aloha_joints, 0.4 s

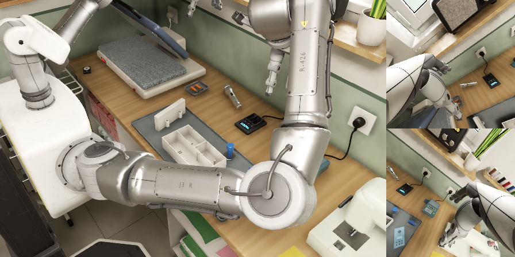R joints 88 87 -41 97 -89 97 -147, 538 -339 499, 0 0 -100, 100 0 0, 101, tips 9 -7 134, 26 109 136, 7 111 135, -11 43 71. L joints 104 53 -58 99 80 -98 68, 666 111 503, 0 0 -100, -100 0 0, 104, tips 9 10 133, 25 -112 135, 6 -113 135, -11 -113 131. Torso joints 727. Camera -45 -727 938, 46 59 -66, 78 -62 -1
[1.807, 0.917, -1.010, 1.736, 1.392, -1.710, 1.183, 1.00, 0.009, 0.010, 0.133, 0.025, -0.112, 0.135, 0.006, -0.113, 0.135, -0.011, -0.113, 0.131, 1.542, 1.510, -0.709, 1.695, -1.554, 1.699, -2.557, 0.97, 0.009, -0.007, 0.134, 0.026, 0.109, 0.136, 0.007, 0.111, 0.135, -0.011, 0.043, 0.071, 0.727]

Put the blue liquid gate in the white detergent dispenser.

[1.808, 0.917, -1.010, 1.735, 1.392, -1.710, 1.182, 1.00, 0.009, 0.010, 0.133, 0.025, -0.112, 0.135, 0.006, -0.113, 0.135, -0.011, -0.113, 0.131, 1.394, 1.529, -0.726, 1.845, -1.610, 1.548, -2.454, 0.67, 0.012, 0.010, 0.134, 0.026, 0.093, 0.135, 0.006, 0.093, 0.135, -0.011, 0.043, 0.071, 0.727]
